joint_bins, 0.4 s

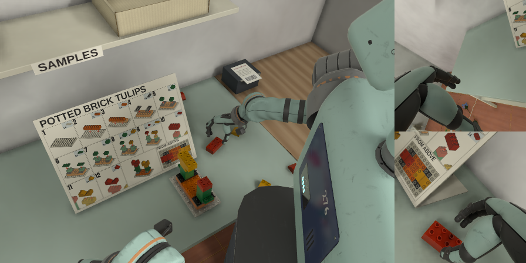R joints -35 31 12 111 44 -47 37, 235 -453 808, 9 17 -98, 88 -47 0, 45, tips 13 10 104, 20 68 105, 5 68 105. L joints 71 57 -74 136 78 -108 130, 386 122 1053, 0 0 -100, -100 0 0, 81, tips 13 10 103, 18 -89 104, 3 -90 105. Torso joints 349. Base. Camera 226 253 1630, 7 -66 -75, -99 -16 4

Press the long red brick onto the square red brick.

136 117 123 113 115 136 125 132 128 130 128 128 125 128 128 126 128 128 128 128 128 128 128 128 255 128 128 128 128 128 128 128 128 128 128 128 128 128
